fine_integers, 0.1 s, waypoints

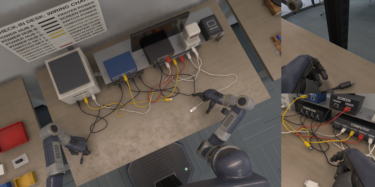R 320 -338 823, -11 46 -88, 98 21 -1, 71, tips 16 -12 123, 15 106 123, 6 43 74, -10 40 66, -21 39 59. L 344 362 792, -41 22 -88, 47 88 0, 11, tips 17 -29 106, 17 -66 108, 6 -43 74, -10 -41 66, -22 -40 59. Base. Camera 302 36 1996, 17 -8 -98, -42 -91 0
31979,-33782,82253,-17168,-21105,-4242,7127,1560,-1170,12315,1535,10580,12345,609,4334,7394,-967,3990,6614,-2128,3923,5934,34402,36189,79202,-6509,-25815,-1598,1097,1731,-2869,10636,1732,-6587,10806,628,-4344,7443,-970,-4076,6558,-2164,-3958,5949,0,0,0

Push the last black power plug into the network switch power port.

31678,-33909,82018,-17142,-21100,-4243,7100,1561,-1191,12308,1541,10585,12343,660,4342,7385,-970,3998,6564,-2070,3926,5945,34411,36254,79226,-6428,-25841,-1561,1158,1734,-2862,10638,1720,-6578,10805,622,-4368,7337,-973,-4075,6472,-2112,-3865,5904,-13,1,1
